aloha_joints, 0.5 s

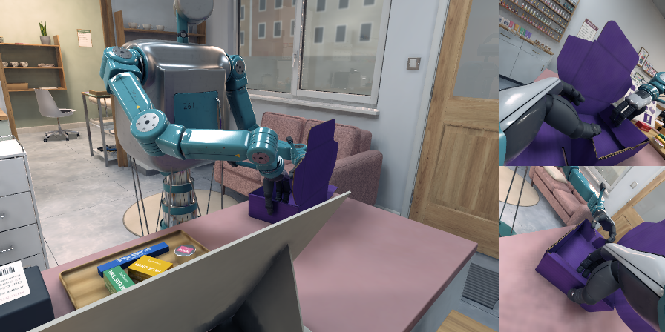R joints 63 15 -52 57 83 -79 -72, 543 -79 847, 0 1 -100, -14 99 1, 37, tips 15 20 124, 21 72 125, 4 72 125. L joints 10 16 -8 90 95 -39 -5, 508 110 871, 12 -96 -24, -99 -9 -12, 59, tips 21 -14 125, 21 -87 126, 6 -89 125. Torso joints 306. Base. Camera 1012 -741 1223, -62 72 -31, 76 65 2
[0.172, 0.285, -0.143, 1.570, 1.663, -0.676, -0.085, 0.62, 0.021, -0.014, 0.125, 0.021, -0.087, 0.126, 0.006, -0.089, 0.125, 1.096, 0.270, -0.907, 0.996, 1.450, -1.370, -1.253, 0.38, 0.015, 0.020, 0.124, 0.021, 0.072, 0.125, 0.004, 0.072, 0.125, 0.306, 0.000, 0.000, 0.000]

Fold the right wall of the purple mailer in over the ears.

[0.170, 0.282, -0.142, 1.556, 1.668, -0.682, -0.096, 0.70, 0.015, -0.006, 0.124, 0.021, -0.088, 0.126, 0.004, -0.088, 0.125, 1.074, 0.253, -0.905, 0.916, 1.443, -1.344, -1.328, 0.32, 0.015, 0.029, 0.125, 0.021, 0.073, 0.125, 0.004, 0.075, 0.125, 0.306, 0.000, 0.000, 0.000]
